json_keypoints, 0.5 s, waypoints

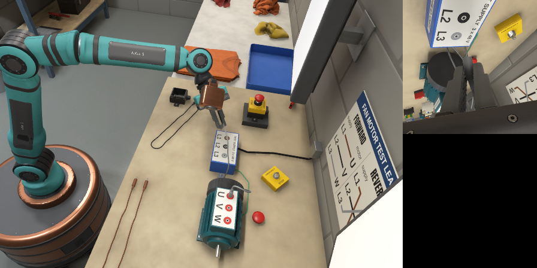R 871 -88 173, 38 -55 -74, 91 37 19, 11. Camera 744 -739 837, 6 67 -74, 100 -2 6
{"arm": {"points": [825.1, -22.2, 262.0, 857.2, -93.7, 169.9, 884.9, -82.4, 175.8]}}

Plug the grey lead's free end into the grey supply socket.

{"arm": {"points": [819.1, -46.3, 208.5, 874.6, -135.4, 149.3, 890.8, -123.6, 150.2]}}
